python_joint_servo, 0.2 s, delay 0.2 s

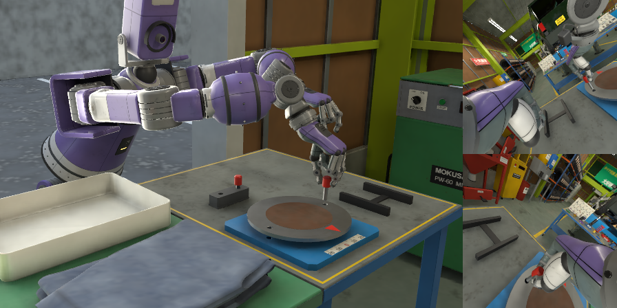R joints 135 18 -88 57 70 -69 42, 746 -86 98, -1 -1 -100, 100 2 -1, 6, tips 16 32 124, 15 62 125, 7 45 63, -10 43 56. L joints 145 47 -99 110 48 -56 68, 655 113 153, 40 -8 -91, -90 18 -41, 0, tips 22 -44 80, 17 -49 125, 6 -44 75, -11 -71 121. Torso joints 232. Base. Camera 1135 -1159 505, -49 82 -30, 85 52 1
right.servo_j([2.358, 0.316, -1.543, 1.001, 1.218, -1.197, 0.729])
right.gripper.move(0.006)
right.move_thumb(0.016, 0.032, 0.124)
right.move_index(0.015, 0.062, 0.125)
right.move_middle(0.007, 0.045, 0.063)
right.move_ring(-0.010, 0.043, 0.056)
left.servo_j([2.536, 0.828, -1.728, 1.919, 0.838, -0.971, 1.190])
left.gripper.move(0.000)
left.move_thumb(0.022, -0.044, 0.080)
left.move_index(0.017, -0.049, 0.125)
left.move_middle(0.006, -0.044, 0.075)
left.move_ring(-0.011, -0.071, 0.121)
torso.move(0.232)
base.move(0.000, 0.000, 0.000)

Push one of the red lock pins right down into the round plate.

right.servo_j([2.335, 0.344, -1.558, 1.069, 1.167, -1.165, 0.787])
right.gripper.move(0.000)
right.move_thumb(0.017, 0.044, 0.121)
right.move_index(0.017, 0.050, 0.122)
right.move_ring(-0.010, 0.042, 0.056)
left.move_thumb(0.023, -0.044, 0.080)
left.move_index(0.017, -0.048, 0.125)
